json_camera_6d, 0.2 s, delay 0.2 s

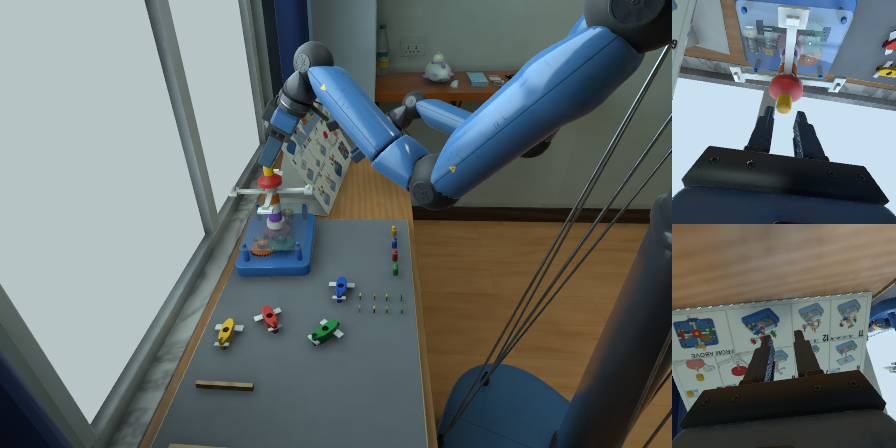R 60 -207 1272, -73 56 40, -3 56 -83, 30. L -145 -145 912, -46 70 54, -13 55 -82, 30. Base. Camera 1502, -4 -83 -55
{"right": {"position": [0.060, -0.207, 1.272], "rotation": [0.688, 0.613, 0.388, -0.026, 0.556, -0.831], "gripper": 0.030}, "left": {"position": [-0.145, -0.145, 0.912], "rotation": [0.876, 0.453, 0.167, -0.130, 0.554, -0.822], "gripper": 0.030}, "base": [0.000, 0.000, 0.000]}

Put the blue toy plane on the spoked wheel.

{"right": {"position": [0.060, -0.207, 1.272], "rotation": [0.688, 0.613, 0.388, -0.026, 0.556, -0.831], "gripper": 0.030}, "left": {"position": [-0.120, -0.134, 0.895], "rotation": [0.811, 0.585, -0.013, -0.388, 0.522, -0.760], "gripper": 0.034}, "base": [0.000, 0.000, 0.000]}
